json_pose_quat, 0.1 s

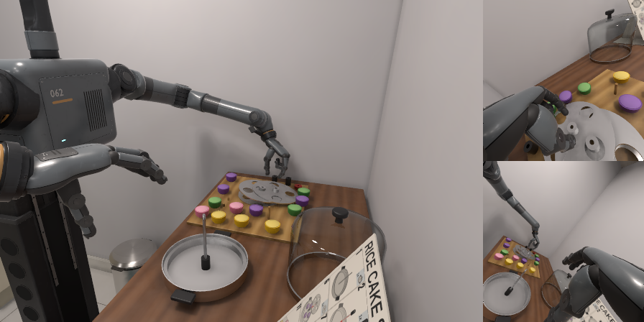R 435 -290 332, 25 44 -86, 44 75 50, 96, tips 17 -13 122, 29 106 123, 6 107 125, -18 107 121. L 592 415 104, -12 -25 -96, -97 25 6, 22, tips 17 -19 124, 26 -73 125, 6 -44 75, -13 -40 67. Base. Camera 705 -627 544, -22 91 -35, 97 24 1
{"right": {"position": [0.435, -0.290, 0.332], "rotation": [0.067, 0.252, 0.932, 0.253], "gripper": 0.096, "thumb": [0.017, -0.013, 0.122], "index": [0.029, 0.106, 0.123], "middle": [0.006, 0.107, 0.125], "ring": [-0.018, 0.107, 0.121]}, "left": {"position": [0.592, 0.415, 0.104], "rotation": [0.127, 0.610, -0.779, 0.063], "gripper": 0.022, "thumb": [0.017, -0.019, 0.124], "index": [0.026, -0.073, 0.125], "middle": [0.006, -0.044, 0.075], "ring": [-0.013, -0.040, 0.067]}, "base": [0.000, 0.000, 0.000]}

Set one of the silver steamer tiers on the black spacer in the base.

{"left": {"position": [0.601, 0.428, 0.095], "rotation": [0.119, 0.654, -0.744, 0.069], "ring": [-0.013, -0.040, 0.066]}}
